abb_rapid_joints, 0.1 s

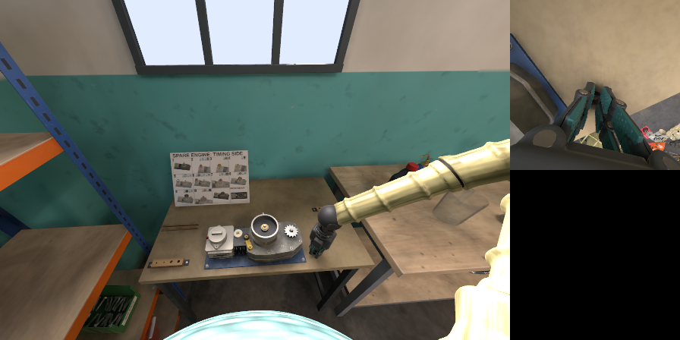R joints 123 50 20 133 -105 -45 -57, 489 -301 842, 0 0 -100, -73 -68 0, 13. Torso joints 713. Camera 137 -7 1575, 79 -6 -61, -7 -100 0
MoveAbsJ [123.4,50.4,19.8,133.2,-104.9,-44.9,-57.1], vmax, fine, tool0;
g_MoveTo 13.3;
Set_torso [713.1];

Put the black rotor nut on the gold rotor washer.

MoveAbsJ [123.5,50.5,19.7,133.2,-105.0,-44.9,-57.1], vmax, fine, tool0;
g_MoveTo 0.0;
